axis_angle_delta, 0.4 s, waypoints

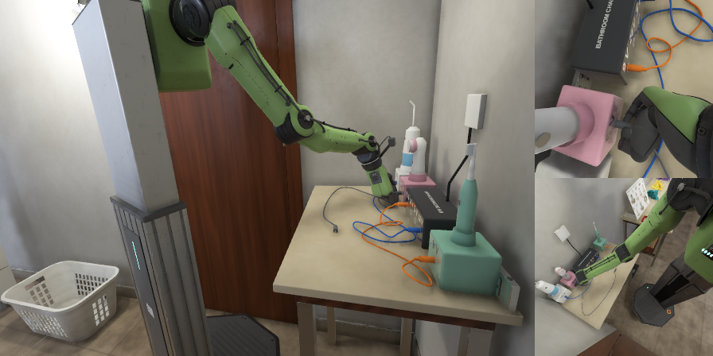R 559 -438 28, 78 -19 -60, -63 -33 -71, 0, tips 15 37 105, 18 58 107, 7 45 63, -10 43 56. Base. Camera -355 -752 373, 67 69 -27, 70 -71 -9

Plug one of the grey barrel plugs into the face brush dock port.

position: 0.3 -0.4 0.1; rotation: 0.08 -0.83 0.55 0.3; thumb: 0.4 1.4 -0.8; index: 0.3 -1.4 -0.9; middle: 0.0 0.0 0.1; ring: 0.0 -0.1 0.1
base: 0.0 0.0 0.0
